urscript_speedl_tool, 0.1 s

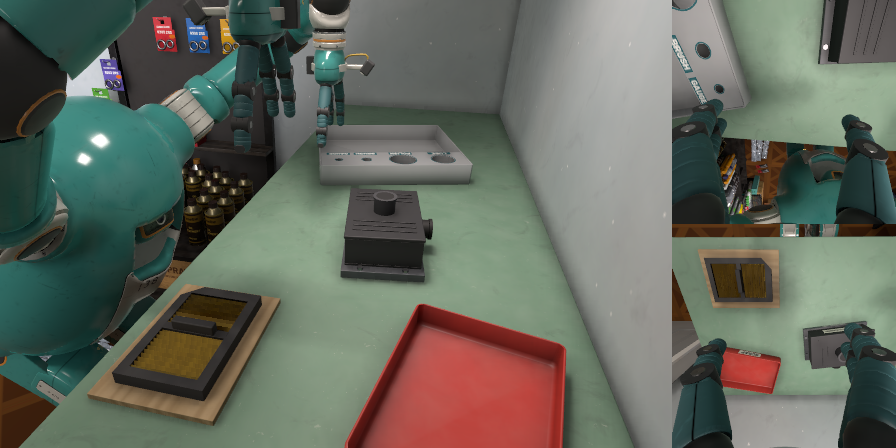R -85 140 525, 0 100 0, 17 0 99, 126, tips 0 -75 146, 12 74 147, -12 74 147. L -12 244 856, 0 100 0, -17 0 -99, 126, tips 0 75 145, 12 -74 147, -12 -74 147. Base. Camera 402, 1 47 88, 100 -1 0

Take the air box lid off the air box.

speedl(in_tool([0.021, -0.047, 0.089, 0.00, 0.00, -0.09]), a=5) # right
rq_move(0) # right
set_thumb([0.000, 0.030, 0.000]) # right
set_index([0.000, -0.030, 0.000]) # right
set_middle([0.000, -0.030, 0.000]) # right
speedl(in_tool([0.073, 0.104, 0.009, 0.00, 0.00, 0.00]), a=5) # left
rq_move(0) # left
set_thumb([0.000, -0.030, 0.000]) # left
set_index([0.000, 0.030, 0.000]) # left
set_middle([0.000, 0.030, 0.000]) # left
set_base([0.003, -0.001, 0.00])
